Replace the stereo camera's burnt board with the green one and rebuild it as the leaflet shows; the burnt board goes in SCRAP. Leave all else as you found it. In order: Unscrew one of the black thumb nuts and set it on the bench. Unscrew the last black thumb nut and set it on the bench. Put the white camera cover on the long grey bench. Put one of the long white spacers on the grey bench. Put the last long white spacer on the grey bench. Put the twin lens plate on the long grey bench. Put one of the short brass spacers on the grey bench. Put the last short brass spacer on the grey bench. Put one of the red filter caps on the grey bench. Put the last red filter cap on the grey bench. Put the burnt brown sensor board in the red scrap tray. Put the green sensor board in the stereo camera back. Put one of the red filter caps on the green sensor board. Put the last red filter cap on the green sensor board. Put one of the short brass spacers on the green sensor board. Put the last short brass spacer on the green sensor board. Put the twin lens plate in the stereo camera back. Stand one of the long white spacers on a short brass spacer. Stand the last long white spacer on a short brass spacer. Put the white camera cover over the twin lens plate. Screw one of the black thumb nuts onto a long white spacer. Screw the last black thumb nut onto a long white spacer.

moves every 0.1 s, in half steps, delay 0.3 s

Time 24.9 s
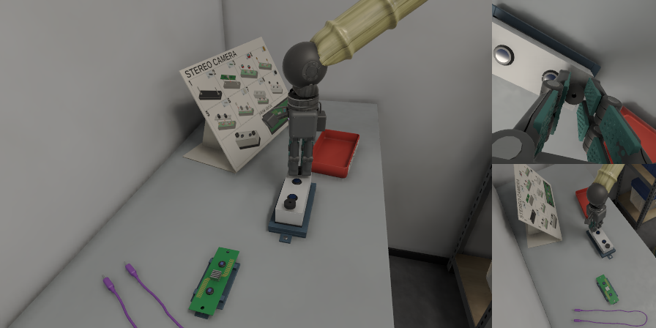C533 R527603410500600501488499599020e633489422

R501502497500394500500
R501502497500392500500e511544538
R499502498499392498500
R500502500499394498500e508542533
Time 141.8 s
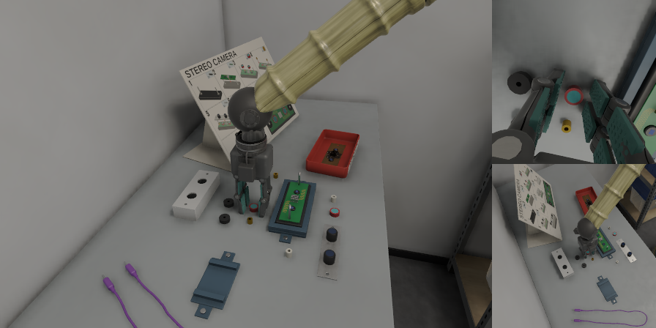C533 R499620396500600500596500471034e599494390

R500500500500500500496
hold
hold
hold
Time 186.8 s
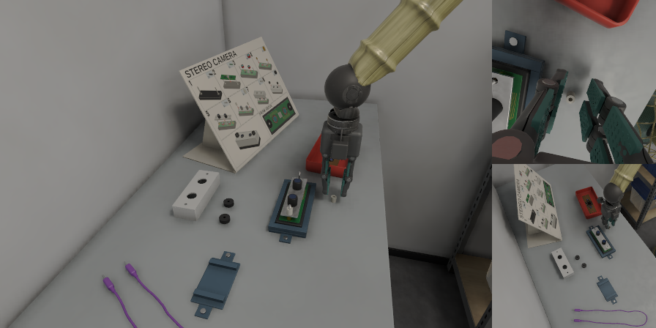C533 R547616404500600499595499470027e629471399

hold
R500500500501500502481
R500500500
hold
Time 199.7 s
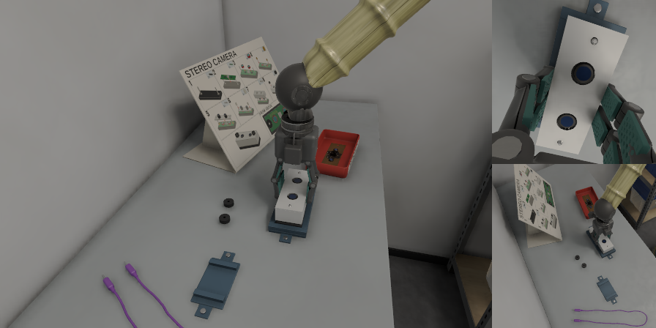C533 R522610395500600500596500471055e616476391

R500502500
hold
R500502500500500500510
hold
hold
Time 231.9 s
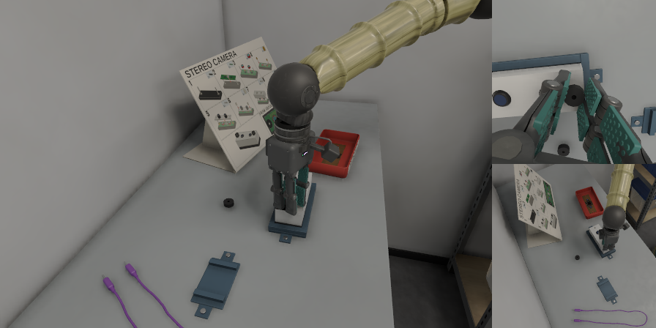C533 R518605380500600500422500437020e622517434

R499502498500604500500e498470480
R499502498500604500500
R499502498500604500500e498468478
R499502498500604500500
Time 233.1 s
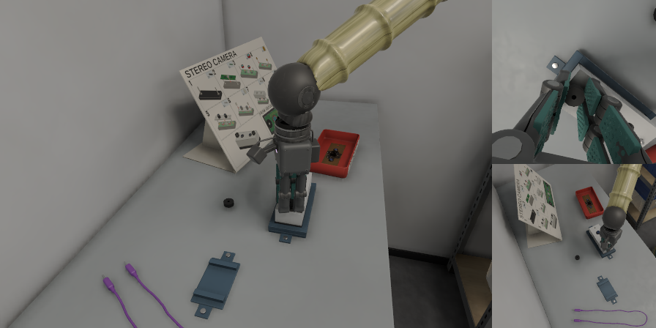C533 R518605380500600500513500599020e620494417

R501502497499604498500
R501502497499602498500e486464443
R501502497500604500500
R501502497500604500500e486468438
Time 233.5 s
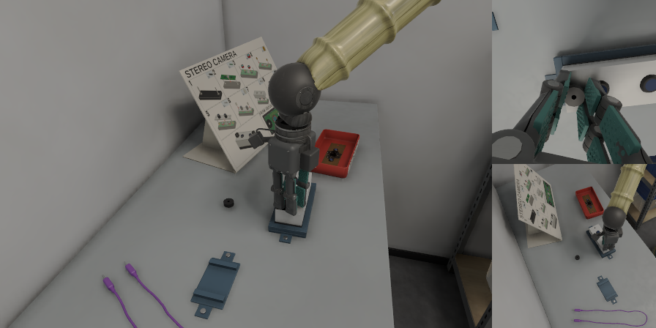C533 R518605380500600500579500561020e618485405

R501502497500604500500
R501502497500604500500
R501502497500604500500e483474429
R501502497500588500500
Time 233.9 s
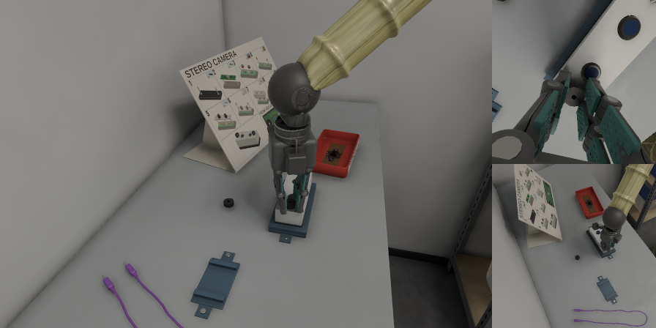C533 R518605380500600500599500487020e616477392

R499502498500568500500
R499502498499542498500
R501502497499516498500
R501502497500504500500
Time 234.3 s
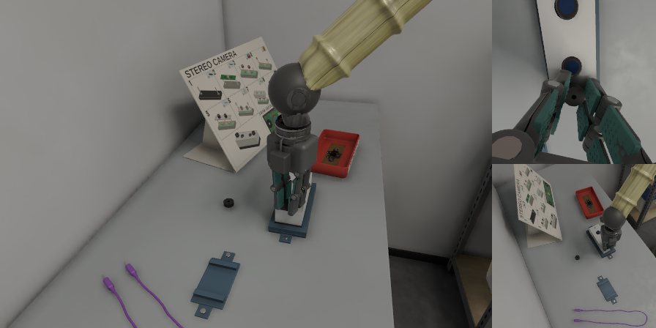C533 R518605380500600500570500429020e613472378

hold
hold
R501502497500512500500
R501502497500532500500e494498483
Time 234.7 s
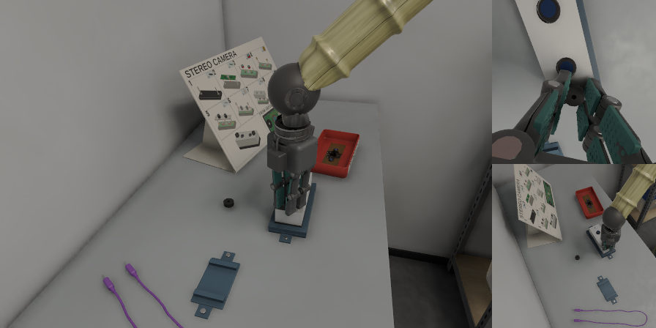C533 R518605380500600500564500423019e612472376

R501502497500542500500
R501502497500544500500
R501502497500532500500
R500500500500482500500
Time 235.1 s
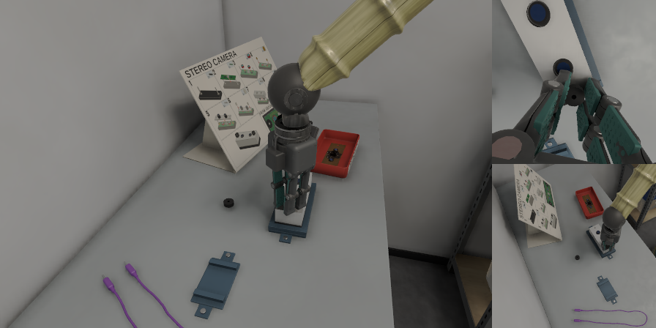C533 R518605380500600500548500412019e611471372

hold
R500500500
hold
hold
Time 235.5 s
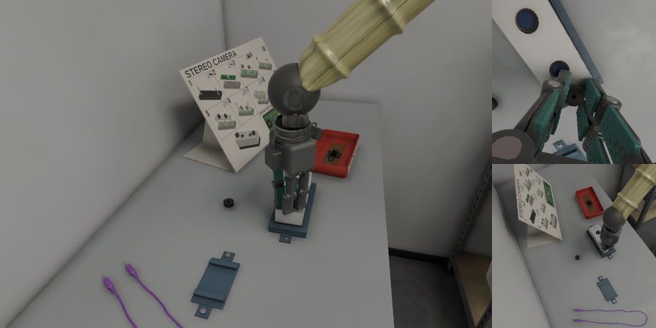C533 R518605380500600501546500411019e611471371

hold
R500500500500500500511
hold
hold
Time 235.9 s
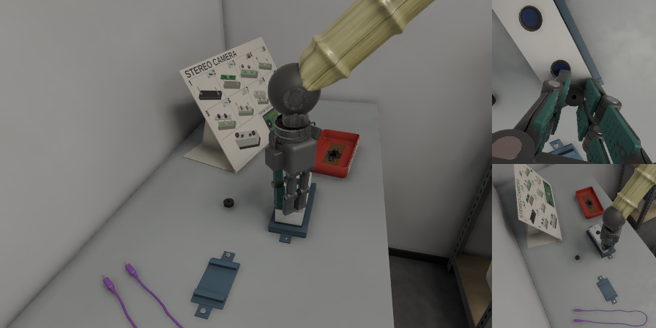C533 R518605380500600500547500412019e611471371

hold
R499494498
R499482498
R497464502500490500500e517490513
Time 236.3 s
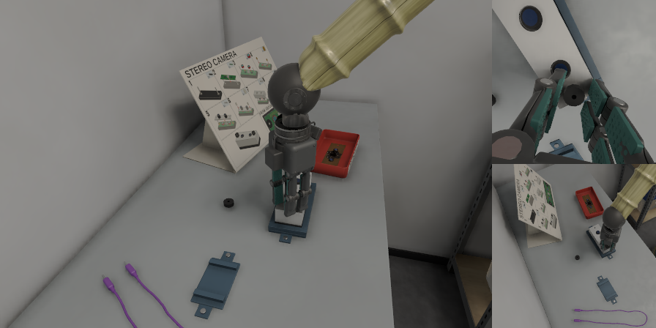C533 R518605380500600501547501412030e611471371

R490450506500474500500e521492527
R479456512500452500500e514504543
R468480520500428500500e501526563
R458502523500410500505e489546574
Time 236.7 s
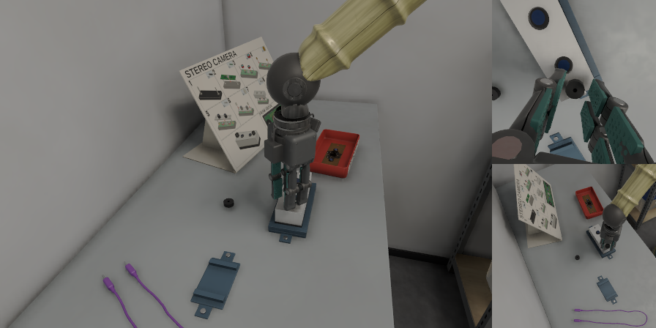C533 R517598381500600501555501417030e614469374

R456514527499402498500e481558577
R456516527500400500500e479564574
R455516525500398500500e480566568
R455518525500398500500e478568560
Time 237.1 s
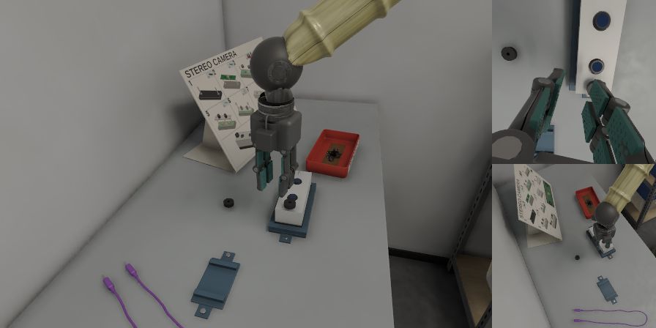C533 R508597385500600500594500466035e613478389

R454518528500398500500e478566553
R456518527501398502500e479566546
R455516525501398502500e477568540
R456516524500402500500e476566531
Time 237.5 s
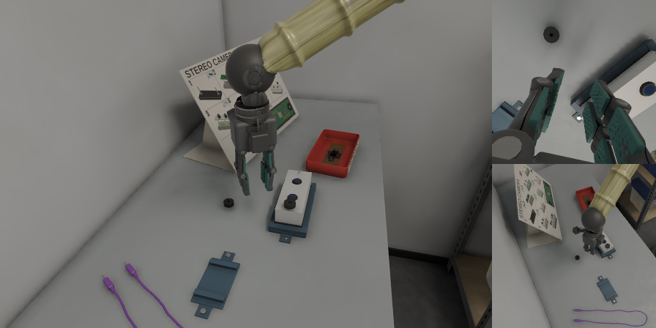C533 R498600391501600500591499542035e608493402

R461516524500408500500e476560522
R466520518501420502500e479552515
R472522515501436502500e481546511
R481522511500456500500
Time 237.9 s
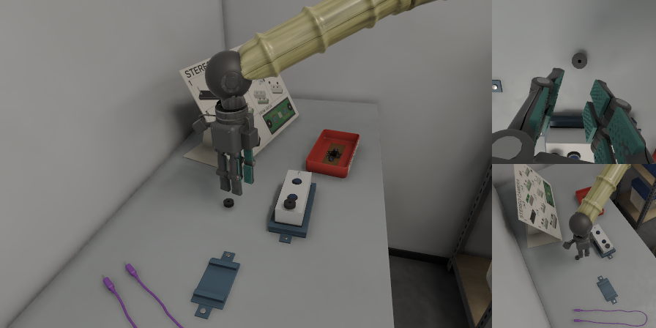C533 R489604397501600500538500593035e602507409

R491520505500478500500
R497512499
R499504498
hold
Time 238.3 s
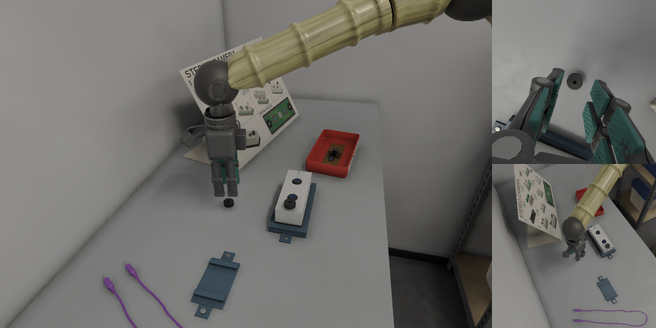C533 R484609400501600500504500600035e599515411

hold
hold
R502510499
R502522499
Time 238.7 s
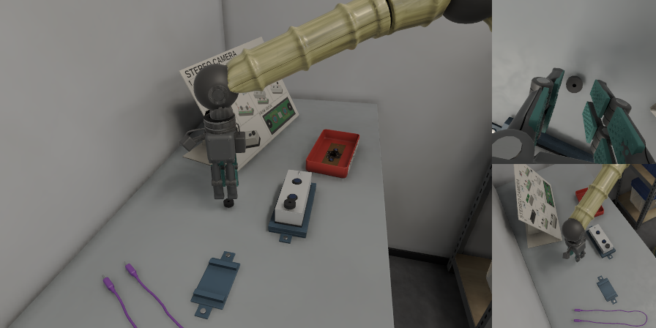C533 R484609399500600500504500600035e599516411

R503534501
R501538502
R500530500
R500516500
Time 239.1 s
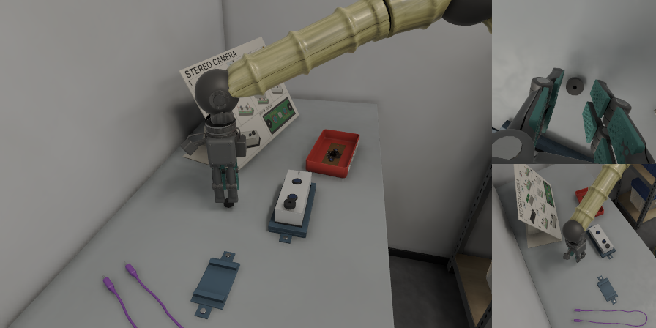C533 R484614399500600500504500600035e598517411

R502506499
hold
hold
R499500498500498500481
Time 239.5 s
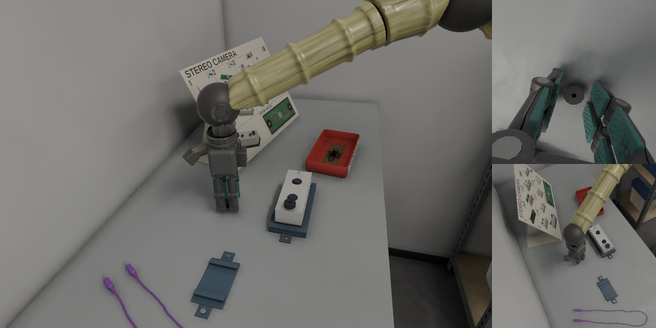C533 R484618400500600500504500600035e598519411

hold
hold
hold
hold
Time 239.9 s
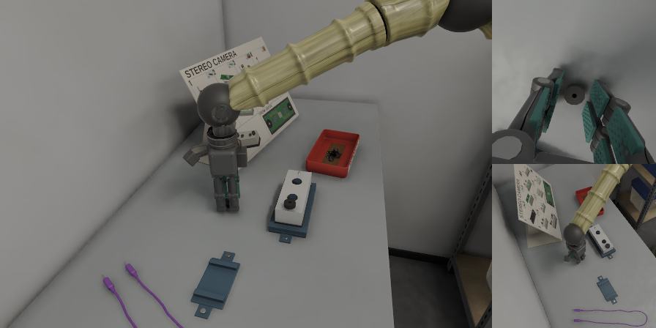C533 R484618400500600500503500600020e597519411

R500498500500500500496
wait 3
R504490500500492500500e507498508
R510480501500478500500e516494514
R524474504500452500500e527490526
R535472507500426500500e536490537
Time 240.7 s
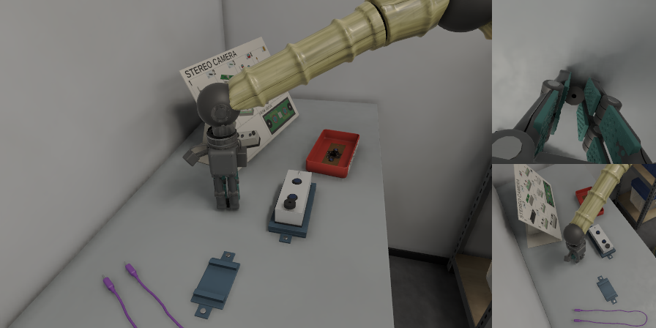C533 R485618400500600500500500600020e598519412

R541474510500408500500e543492544
R544476511502400499500e545498547
R546478510501396497500e545502547
R547478509501396497500e544504546
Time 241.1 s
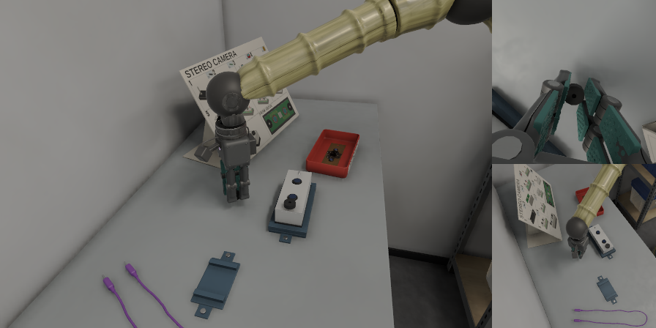C533 R491612401499600500451499587020e606517419

R547480511499396498500e545504543
R547478511499396498500e545506540
R546478510499396498500e545508540
R546478510501396497500e544510539
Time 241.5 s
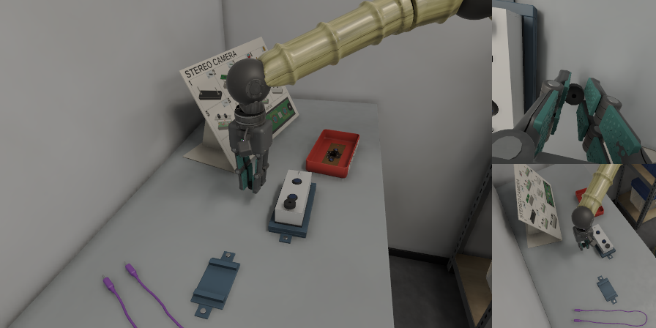C533 R502607404500600501403500526020e616517429

R546478510502396499500e545508536
R546478510499396498500e544510534
R546478510499396498500e544512534
R546478510499398498500e542512531
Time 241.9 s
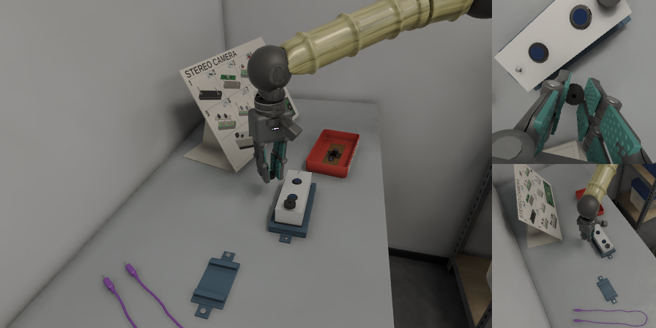C533 R512602406500600501414500449020e626519438

R542482507501406497500e540512527
R537488508502414499500e535512523
R529502506500430500500e526514519
R522514505499450498500e519518516
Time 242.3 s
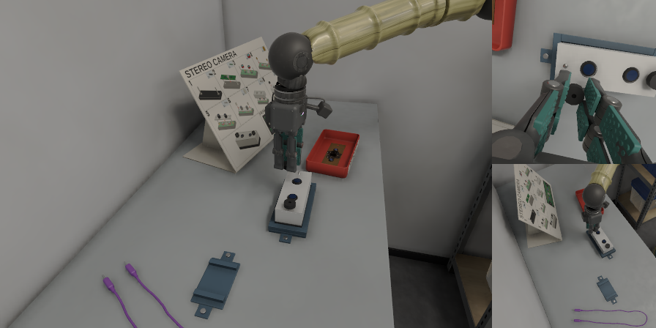C533 R522598408500600501473500404020e636521445

R511520503499472498500
R504518500
R501508497500498500500
hold
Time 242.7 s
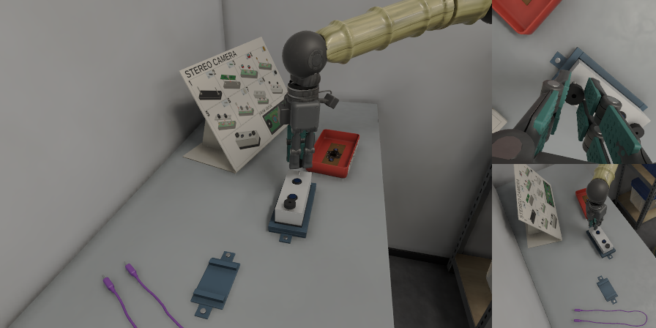C533 R527600410500600500513500401020e640525449

R500500500
hold
hold
hold
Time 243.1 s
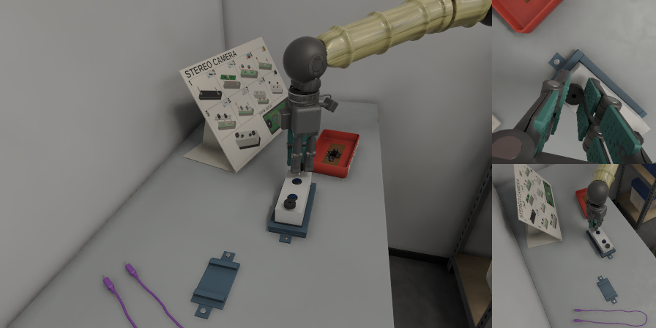C533 R527601410500600500514500401020e640525449

R499504498
R497508499
R497510499
R500510500
hold
